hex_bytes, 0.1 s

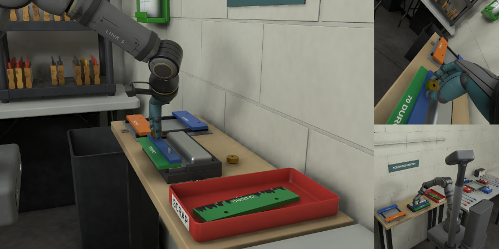R -74 278 911, 0 100 0, -17 0 99, 19, tips 12 23 104, 21 55 105, 5 54 105. Base. Camera 342, 0 27 96, 100 0 0

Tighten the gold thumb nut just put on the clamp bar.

8028067FD8037FFA8BF3A800800800800800800800800800800800800
